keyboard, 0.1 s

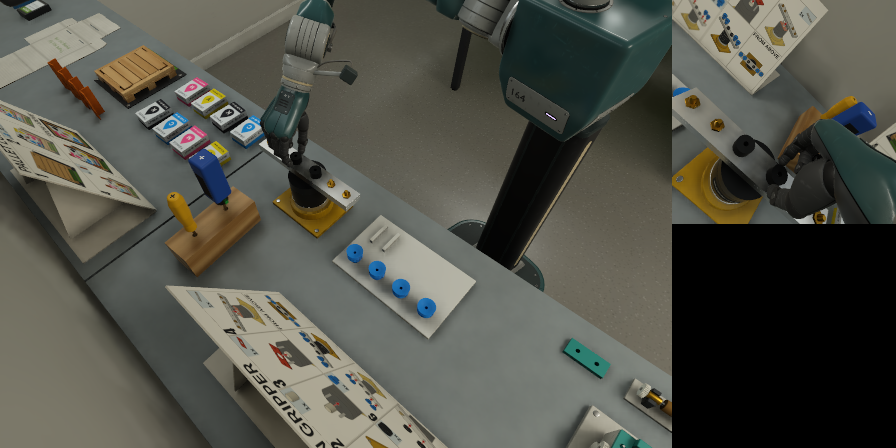R -122 616 603, 0 100 0, -55 0 -83, 14, tips 15 26 124, 16 68 126, 6 43 74, -10 40 66, -21 39 59. Base. Camera 765, -5 82 57, 100 6 0

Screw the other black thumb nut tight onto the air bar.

> e6 x6 index 0 -3 0
